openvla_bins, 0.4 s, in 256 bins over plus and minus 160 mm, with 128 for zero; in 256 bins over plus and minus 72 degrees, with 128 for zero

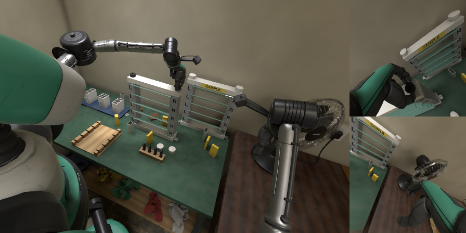R 263 96 506, -8 79 61, 64 -43 64, 66, tips 15 6 125, 23 87 126, 6 87 126, -10 40 66, -21 39 60. L 18 -149 801, -8 78 62, -33 56 -76, 34, tips 15 -22 124, 24 -71 125, 6 -71 125, -10 -41 62, -22 -39 56. Base. Camera 721, 10 -78 -62

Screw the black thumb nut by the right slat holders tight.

128 128 128 128 128 128 174 128 128 128 128 128 128 128 128 128 128 128 128 128 128 128 128 127 129 135 69 81 90 128 128 128 128 128 128 128 128 128 128 128 130 128 128 129 128 128 128
